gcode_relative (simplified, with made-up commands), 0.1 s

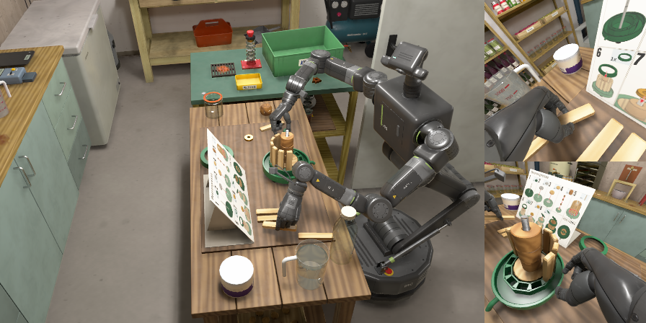R 486 -223 127, -2 42 -91, 100 6 1, 16, tips 15 25 125, 16 70 126, 6 43 74, -10 40 66, -21 39 60. L 671 195 61, 19 -13 -97, -57 -82 -1, 9, tips 15 -30 124, 15 -64 125, 6 -44 64, -10 -41 57, -22 -41 52. Base. Camera 1087 1158 1286, -22 -72 -66, -95 32 -4

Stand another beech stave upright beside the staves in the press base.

T1 G91 G1 X0.0 Y0.0 Z0.0 A0.0 B0.0 C0.0 S16.3
T2 G91 G1 X-2.6 Y-4.2 Z2.4 A1.0 B1.1 C-3.8 S0.0
T2 M100 (middle) 0.0 -0.9 -1.1
